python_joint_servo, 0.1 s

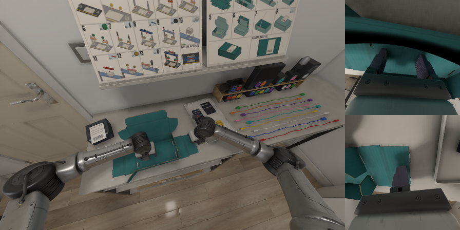R joints 40 44 -55 110 58 -86 47, 474 -202 35, 11 18 -98, 11 -98 -16, 0. L joints 69 27 -96 102 68 -79 79, 458 69 15, 0 0 -100, 2 -100 0, 70. Torso joints 389. Base. Head -14 54. Camera 231 -17 669, 57 -14 -81, -24 -97 0
right.servo_j([0.693, 0.770, -0.952, 1.928, 1.009, -1.495, 0.828])
right.gripper.move(0.000)
left.servo_j([1.203, 0.463, -1.672, 1.776, 1.189, -1.386, 1.381])
left.gripper.move(0.070)
torso.move(0.389)
base.move(0.000, 0.000, 0.000)
head.move(-0.243, 0.944)

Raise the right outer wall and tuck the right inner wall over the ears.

right.servo_j([0.741, 0.776, -0.992, 1.905, 1.024, -1.639, 0.836])
left.servo_j([1.191, 0.458, -1.681, 1.764, 1.177, -1.375, 1.379])
